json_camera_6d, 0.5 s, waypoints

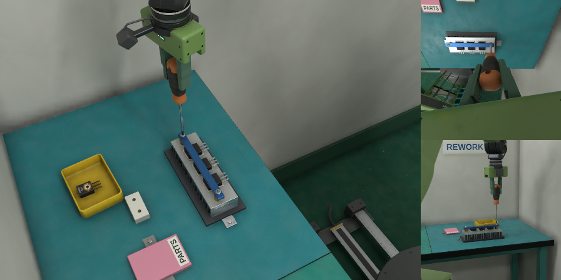R -61 -107 814, 1 64 77, -68 -56 48, 31. Base. Camera 769, -1 -65 -76
{"arm": {"position": [-0.061, -0.107, 0.814], "rotation": [-0.736, 0.523, -0.429, -0.676, -0.559, 0.479], "gripper": 0.031}, "base": [0.000, 0.000, 0.000]}

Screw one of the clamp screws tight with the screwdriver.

{"arm": {"position": [-0.062, -0.105, 0.817], "rotation": [-0.994, 0.088, -0.060, -0.106, -0.755, 0.647], "gripper": 0.001}, "base": [0.000, 0.000, 0.000]}
